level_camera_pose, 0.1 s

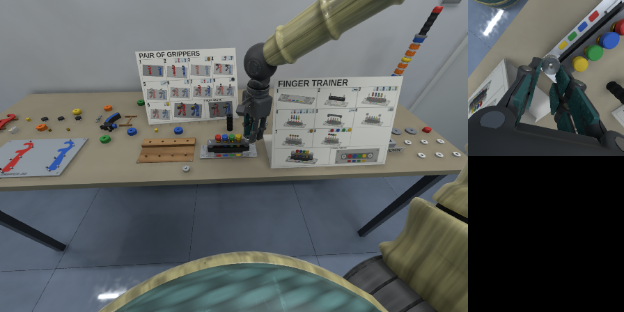R 66 401 495, -1 100 0, -53 -1 85, 24. Base. Head -17 46. Camera 512, 0 72 70, 100 0 0
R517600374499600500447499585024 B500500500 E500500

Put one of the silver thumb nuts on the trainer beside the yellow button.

R515600380499600500428499569021
